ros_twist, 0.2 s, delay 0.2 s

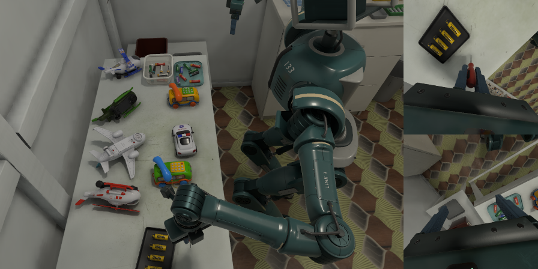R 347 -371 939, 3 1 -100, -1 100 1, 110. L 303 550 863, 1 0 -100, -75 -66 -1, 17. Base. Camera 216 783 1614, 15 -60 -79, -97 -24 0

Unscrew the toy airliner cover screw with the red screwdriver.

right_twist: {linear: {x: 0.083, y: -0.045, z: -0.043}, angular: {x: 0.00, y: -0.40, z: 0.18}}
right_gripper: {position: 0.110}
left_twist: {linear: {x: 0.000, y: 0.000, z: 0.000}, angular: {x: 0.00, y: 0.00, z: 0.00}}
left_gripper: {position: 0.008}
cmd_vel: {linear: {x: 0.000, y: 0.000}, angular: {z: 0.00}}
